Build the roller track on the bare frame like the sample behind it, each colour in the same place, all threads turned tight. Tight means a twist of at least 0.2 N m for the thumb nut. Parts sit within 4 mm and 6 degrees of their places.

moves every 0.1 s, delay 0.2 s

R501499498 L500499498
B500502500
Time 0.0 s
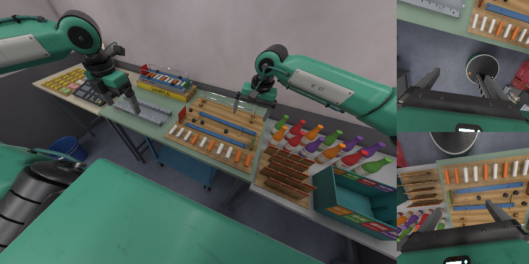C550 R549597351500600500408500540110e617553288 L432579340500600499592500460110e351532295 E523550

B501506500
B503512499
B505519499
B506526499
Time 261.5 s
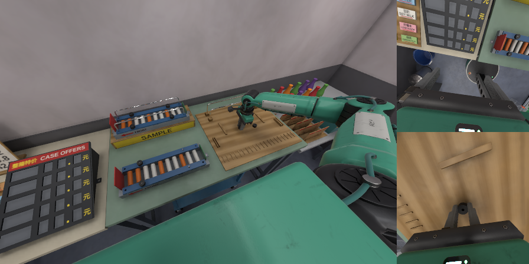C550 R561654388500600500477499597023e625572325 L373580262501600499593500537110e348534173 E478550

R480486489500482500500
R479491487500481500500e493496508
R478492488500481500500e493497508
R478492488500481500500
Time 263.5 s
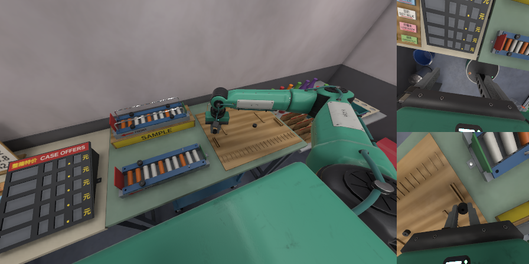C550 R515639364500600500400500492023e606572342 L373580262501600499593500537110e348534173 E478550

R478497488500480501500
R479497488500481501500
R479497488500481500500
R479498488500481500500
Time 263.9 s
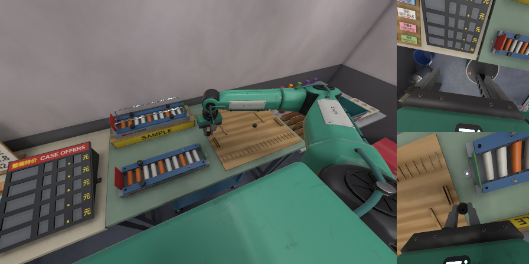C550 R507638360499600500405499468023e599573345 L373580262501600499593500537110e348534172 E478550

R479498488500481500500
R480498488500481500500
R479499487500481500500
R479499487500481500500
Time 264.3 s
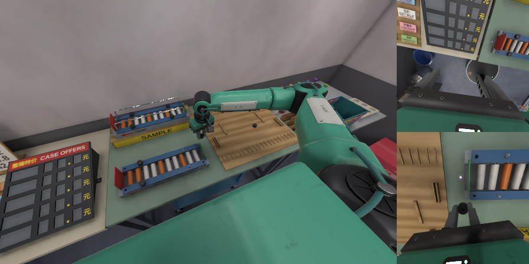C550 R498638356500600500418500443023e591574349 L373580262501600499593500537110e348534172 E478550

R479499488500481500500
R480500489500481501500
R480500488500481501500e478497507
R479500488501481500500e476497507
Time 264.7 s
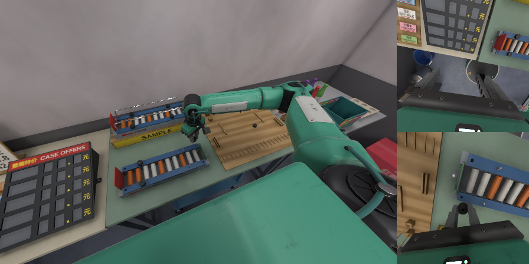C550 R489638351500600500437500422023e582574352 L373580262501600499593500537110e348534172 E478550

R479499488501481500500
R480504488500482500500
R482510490500483500500
R487513492500487501500
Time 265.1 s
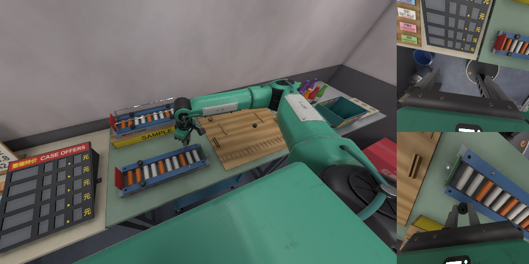C550 R480639346500600501461501408023e572574355 L373580262501600499593500537110e348534173 E478550

R495514496
R500511499
R501505499500500500500
R501501499
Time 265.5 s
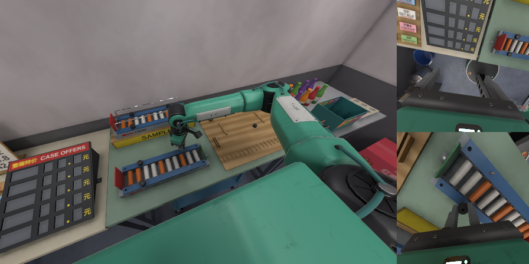C550 R476644344499600501471500404023e568577355 L373580261501600499593500537110e348534172 E478550

hold
hold
hold
hold
R503499499
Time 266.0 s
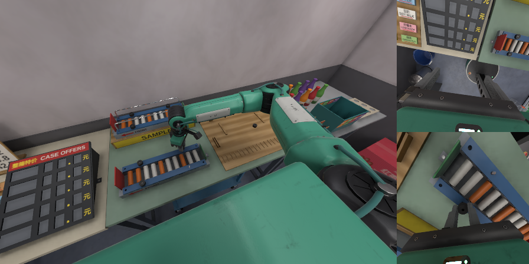C550 R476645344500600500472500404023e568577355 L373580262501600499593500537110e348534172 E478550

hold
R502499500
hold
hold
R501501500500501501500
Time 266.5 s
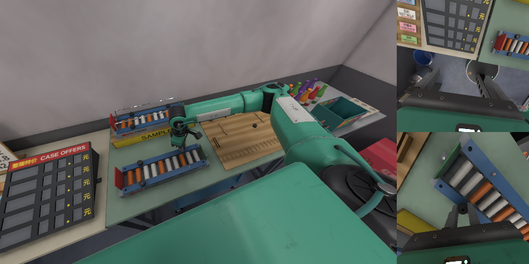C550 R476645344500600500472500404023e568577355 L373580261501600499593500537110e348534173 E478550

R502503500501502501500
R502505500501501501500
R502506499
R501505500
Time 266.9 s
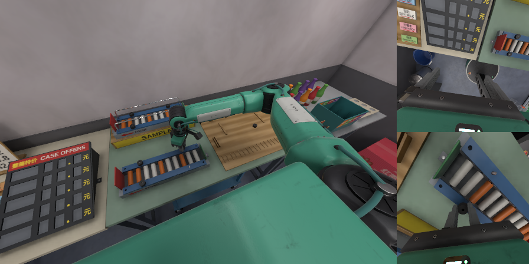C550 R476646344499600501470501405023e569578355 L373580261501600499593500537110e348534172 E478550

R501504500
R501502499
hold
R501500500
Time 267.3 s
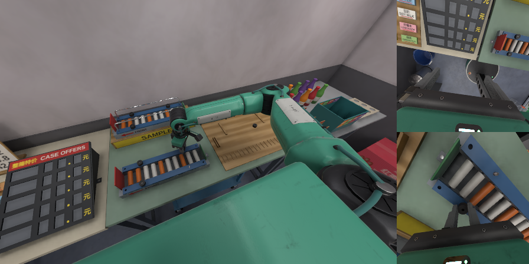C550 R477648344499600501470500405023e569579355 L373580262501600499593500537110e348534173 E478550

hold
R501500500500504500500
R501500500500522501500
R501500500500542501500
R501500500500553501500
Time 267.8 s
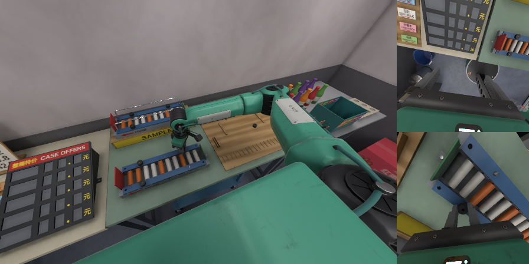C550 R477648344499600501465500406023e569580355 L373580262501600499593500537110e348534173 E478550

R501500500500555501500
R501500500499555501500
R501500500499555501500
R501500500499555502500
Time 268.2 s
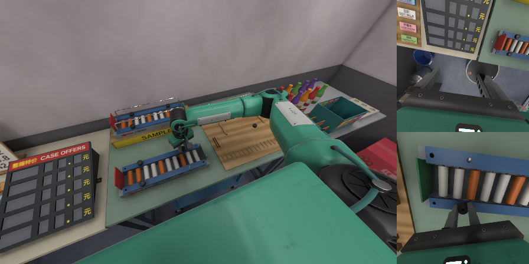C550 R477648344499600501411500455023e569584353 L373580262501600499593500537110e348534173 E478550

R501500500499555502500
R502500500500555502500
R502500500500555501500
R502500500500556501500
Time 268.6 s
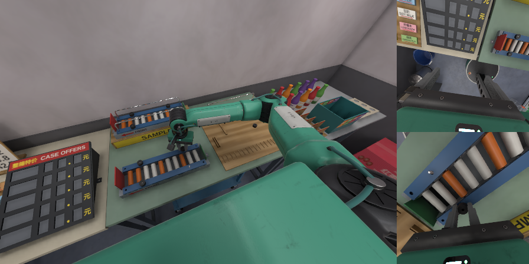C550 R476648344499600501405499533023e570590352 L373580262501600499593500537110e348534173 E478550

R502500500500555502500
R502500500500555502500
R502500500500555501500
R502500500499555501500
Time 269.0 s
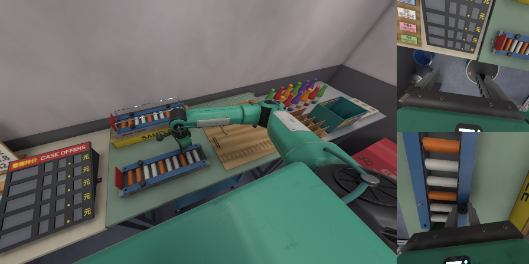C550 R476648344499600501458499591023e570595349 L373580262501600499593499537110e348534173 E478550

R502500500499555501500
R502500499500555501500
R502500499499555501500
R502500499499555501500
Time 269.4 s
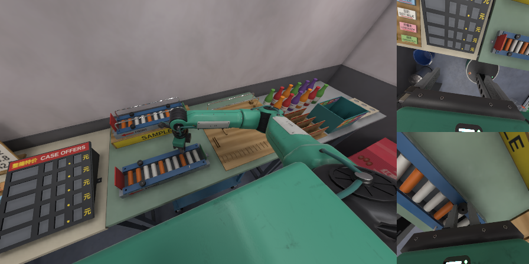C550 R476648344499600501536499593023e570601347 L373580262501600499593500537110e348534173 E478550

R502500499499555501500
R502500499499555501500
R502500499499555501500
R502500499499555502500e500508495
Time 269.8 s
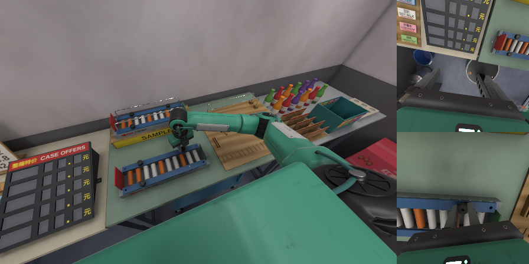C550 R477648344499600501592500540023e569608343 L373580261501600499593500537110e348534173 E478550

R501500499499555502500e501503498
R501500499499555502500e501500500
R501500499499555502500e500501499
R501500499499554502500
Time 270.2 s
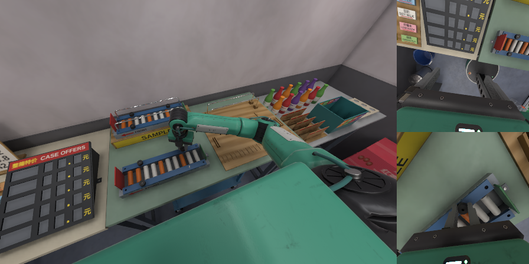C550 R477648345499600501592501462023e569610342 L373580262501600499593500537110e348534173 E478550

R501500499500551501500
R501500499500533501500
R500500499500509501510
R500500499500479501509
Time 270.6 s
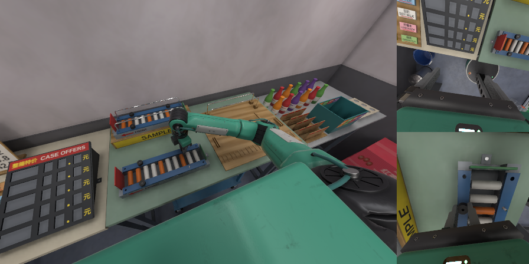C550 R477648344499600501542501409023e568614340 L373580262501600499593500537110e348534173 E478550

R501500499500456501500
R501499500501444500500
R501498500501442500500
R501498500501443500500
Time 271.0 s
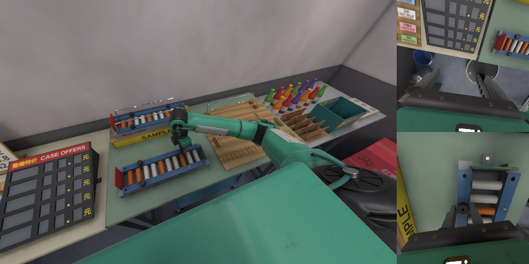C550 R477649344499600501572501431032e569610342 L373580262501600499593500537110e348534173 E478550

R501499499501443500500
R502500499501442500500
R502499499500442499500
R501499500501443499500
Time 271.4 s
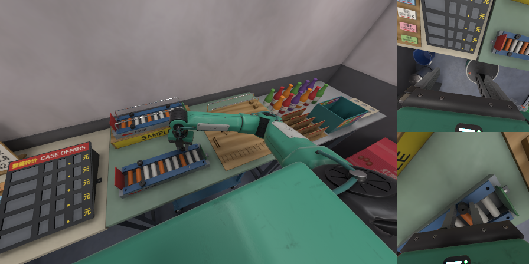C550 R476649344498600501598501518032e570602346 L373580262501600499593500537110e348534173 E478550

R501499500501443500500
R501499500500443500500
R501499499500443500500
R501499499501442500500
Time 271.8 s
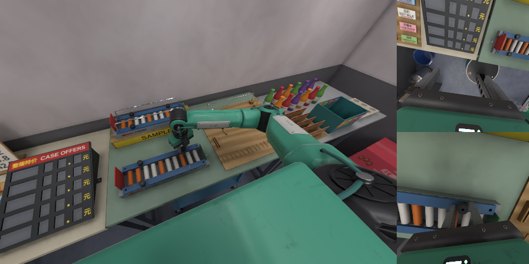C550 R477649344499600501561500579032e570596349 L373581262501600499593500537110e348534173 E478550

R501499500501442500500
R501499500501442499500
R501500499500443499500
R501499499500443500500
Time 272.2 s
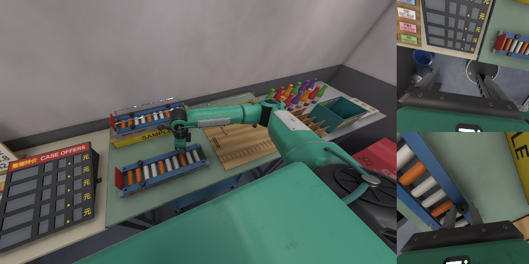C550 R476649344499600501472498596032e570590351 L373580262501600499593500537110e348534173 E478550

R502499500500443500500
R501499500501442500500e498485505
R501500499501443500500
R501499499501443500500
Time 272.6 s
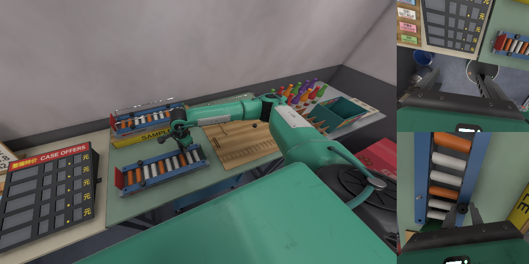C550 R476649344499600501415498553032e569585353 L373580262501600499593500537110e348534172 E478550

R501499500501443499500
R501499500501442499500
R501499500500442499500
R501499499500443500500
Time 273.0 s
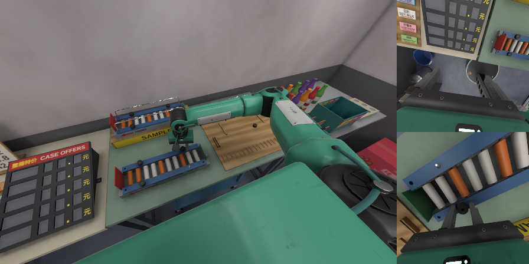C550 R476648344499600502404499473032e568579355 L373580262501600499593500537110e348534172 E478550

R501499499501447500500
R502499499501466500500
R501499499500486500500
R501499500
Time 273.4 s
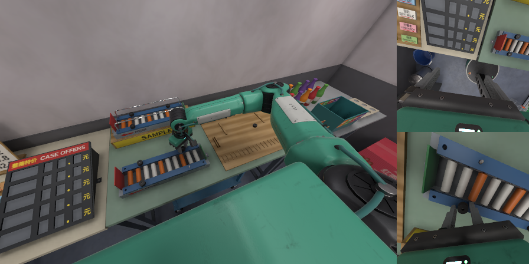C550 R476648344498600501451500413032e568576355 L373580261501600499593500537110e348534172 E478550

hold
R501499500500505500483
R501499499500524500500
R501500499500544500500
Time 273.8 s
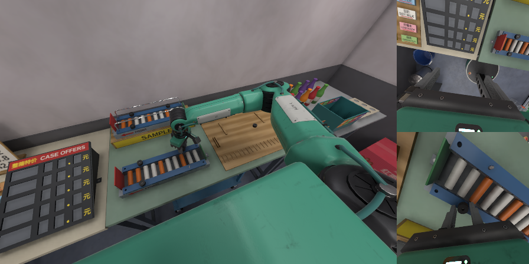C550 R476648344498600501455500411032e568576355 L373580261501600499593500537110e348534172 E478550

R501500499499555501500
R502500500499557501500e502507498
R501499499499557501500
R501499499499558501500
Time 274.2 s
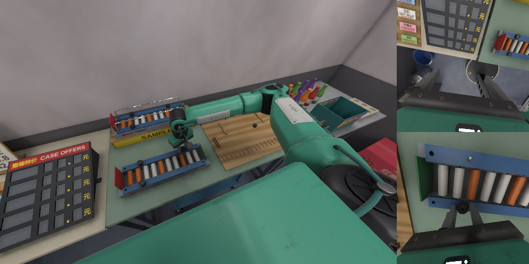C550 R476648344498600501411499455024e569579355 L373580261501600499593500537110e348534172 E478550

R501499499499558501500
R501499499499557501500
R500499499499557501500
R500499499500558501500
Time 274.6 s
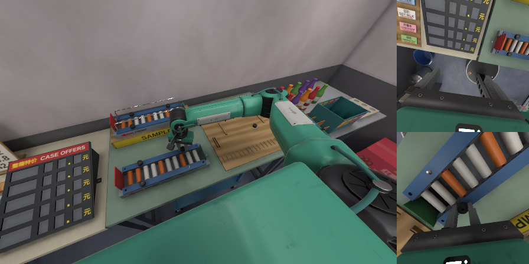C550 R476649344499600501407499535024e569584353 L373580261501600499593500537110e348534172 E478550

R500499499500558501500
R500499499500557502500
R500499499500557502500
R499499500500557502500
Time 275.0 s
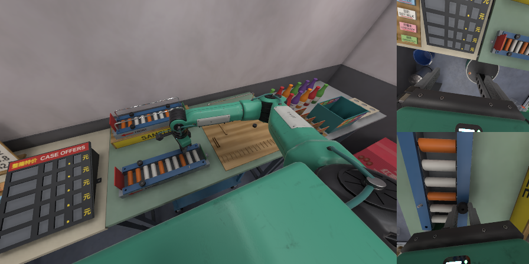C550 R476649344500600501464499593024e569590352 L373580261501600499593500537110e348534172 E478550

R499499500500558501500
R499499500500558501500
R499499500500558502500
R499499500500557502500
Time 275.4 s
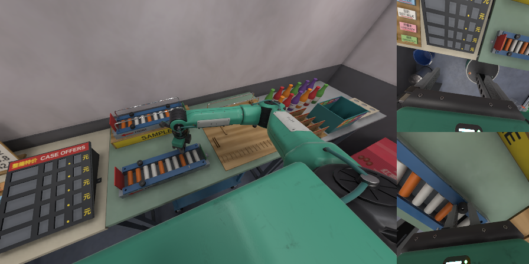C550 R476649344500600501545499589024e569596349 L373580262501600499593500537110e348534173 E478550

R500499501500557501500
R500499501499557501500
R500499501500558502500
R500499501500558501500e499514493
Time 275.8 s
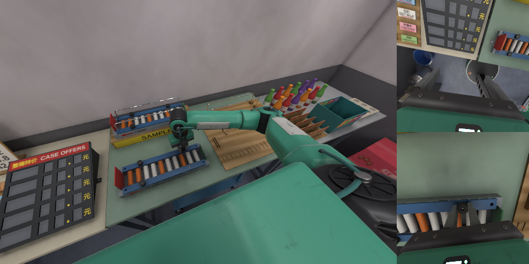C550 R476649344499600501596500527024e569603346 L373580262501600499593500537110e348534173 E478550

R500499500500558501500
R500499500499557501500
R500499500499557502500
R500499500500554502500
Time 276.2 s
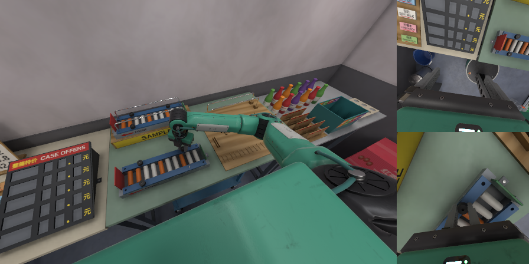C550 R476649344499600501585501447023e569609343 L373580262501600499593500537110e348534173 E478550

R500499500500535501500
R500499500500510501510
R500499500501479501509
R500499500501455501500
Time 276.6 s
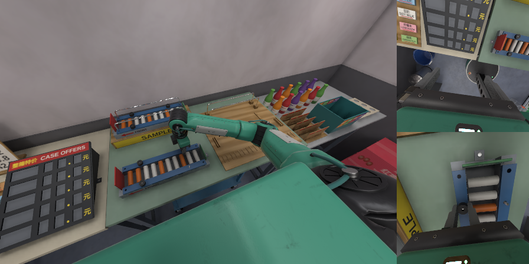C550 R476649344500600501538501408023e568614340 L373580262501600499593500537110e348534173 E478550

R501499499501444500500
R502499499501443500500
R501499500501443500500
R501499500500442500500
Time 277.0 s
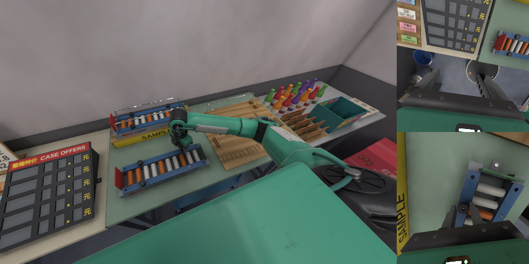C550 R476649344499600501585502448032e569607344 L373580262501600499593500537110e348534173 E478550

R501499499500442499500
R502499499501443499500
R501499500501443500500
R502499500500443500500
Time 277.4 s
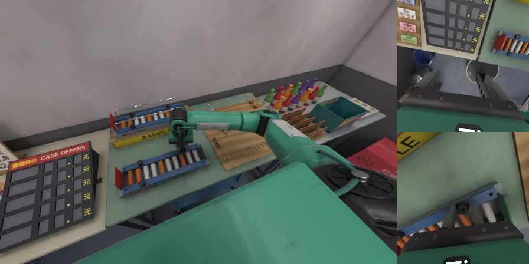C550 R476649344499600501596501528032e570600347 L373580262501600499593500537110e348534173 E478550

R501499499500442500500
R501499499501442500500
R501500499501443500500
R501499500501443500500
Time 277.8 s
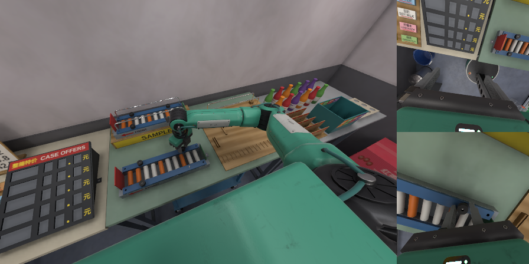C550 R476649344499600501543500590032e570594350 L373580262501600499593500537110e348534173 E478550

R501499500501443500500
R501499499500442499500
R502499499500442499500
R501499500501443500500e498485505
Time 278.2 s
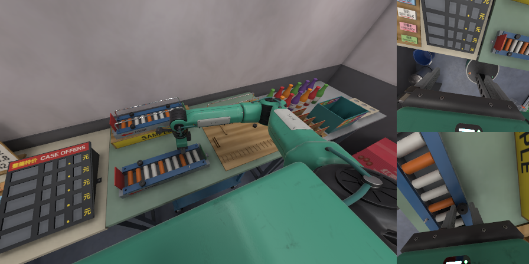C550 R476649344498600501462498593032e570589352 L373580262501600499593500537110e348534173 E478550

R501499500501443500500
R501499500501443500500
R502499499500442499500
R502499499500442499500
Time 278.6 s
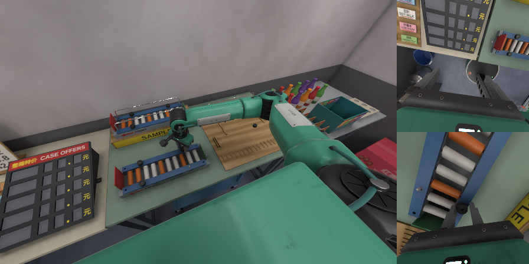C550 R476649344499600501406498534032e569583354 L373580262501600499593500537110e348534172 E478550

R501499499501443500500
R501500500501443500500
R501500500501443500500
R501499500501447499500
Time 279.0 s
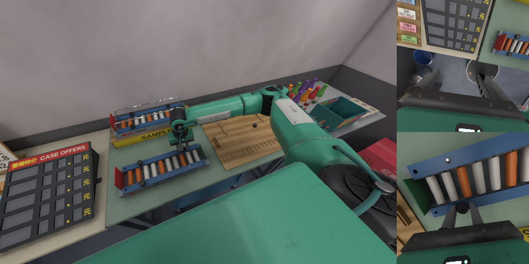C550 R476648344498600501412499453032e568578355 L373580261501600499593500537110e348534172 E478550

R501499499500466499500
R501499499500486500500
hold
hold
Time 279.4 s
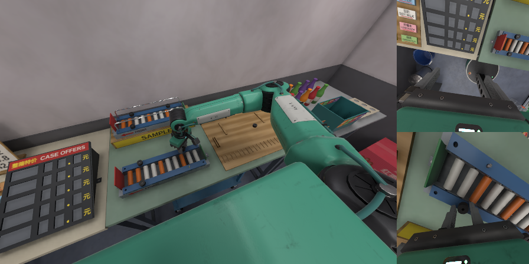C550 R476649344499600501455500411032e568576355 L373580261501600499593500537110e348534173 E478550

R501499500500524500483
R501499500499547500500
R501500500499557501500e501508498
R501500499500557501500
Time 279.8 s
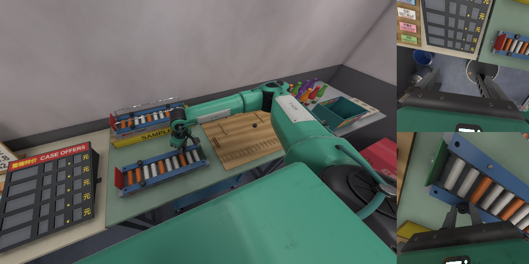C550 R476648344499600501437500422024e568578355 L373580262501600499593500537110e348534173 E478550

R501500499500557501500
R501500499499558501500
R501499499499558501500
R501499499499557501500
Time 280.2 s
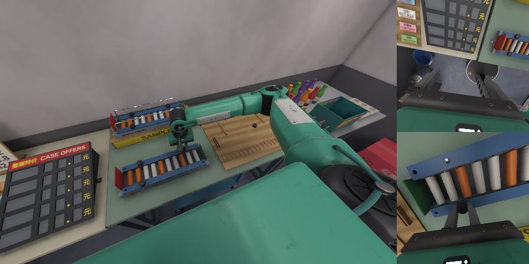C550 R476649344499600501400499494023e569582354 L373580262501600499593500537110e348534172 E478550

R500499499499557502500
R500499499499558502500
R500499500500558501500
R500499500500557501500
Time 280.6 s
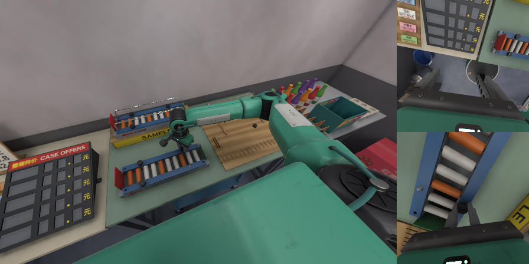C550 R476649344499600501429499570023e569587352 L373580261501600499593500537110e348534172 E478550

R500499500500557501500
R500499500500558501500
R500499500499558502500
R500499500499558502500e501512495
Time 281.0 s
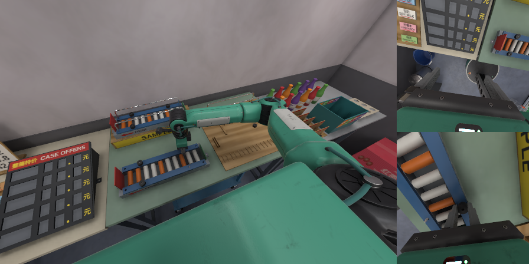C550 R476649344500600501504499600023e570593351 L373580262501600499593500537110e348534173 E478550

R500499500500557502500
R500499500500557501500
R500499500500558502500
R500499500500558502500
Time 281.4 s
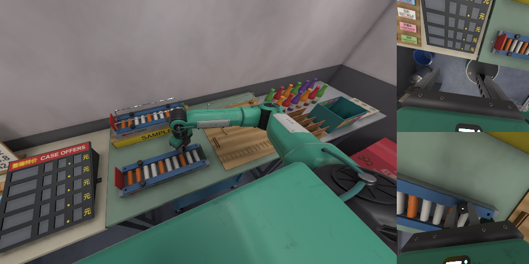C550 R476649344499600501577500564023e570598348 L373580262501600499593500537110e348534173 E478550

R500499500499557502500
R500499500499557502500
R500499501500558502500
R500499501500558502500
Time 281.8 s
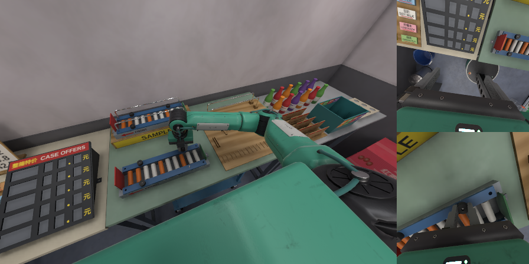C550 R476649344499600501599501486023e569605345 L373580262501600499593500537110e348534173 E478550

R500499500500557502490
R500499500500553501500
R500499500500535501500
R500499500500510501510
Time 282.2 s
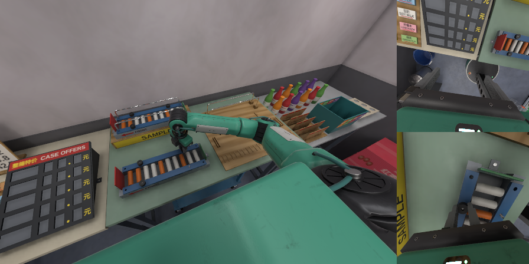C550 R476649344499600501549501413023e568613340 L373580262501600499593500537110e348534173 E478550

R501499500500479501509
R501499500501455501500
R501500500501444500500
R501499499501442500500
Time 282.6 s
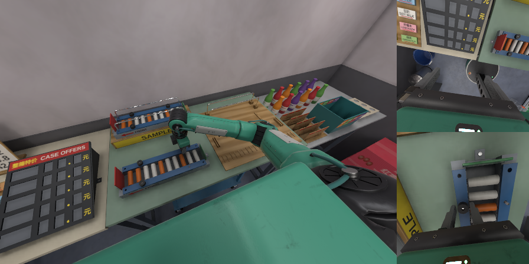C550 R476649344499600501557501418032e569611342 L373580262501600499593500537110e348534173 E478550

R501499499501443500500
R501499499500443500500
R502499500500443499500
R502499500501442499500e501479510
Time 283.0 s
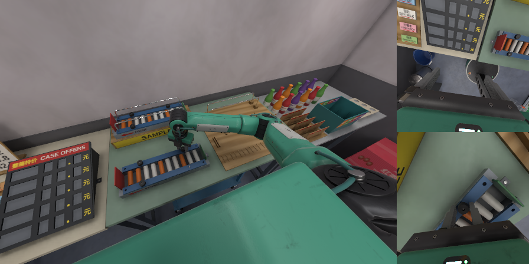C550 R476649344498600501599502487032e570604346 L373580262501600499593500537110e348534173 E478550

R501499500501442500500
R501499499500443500500
R501499499500443500500
R501499499501443500500
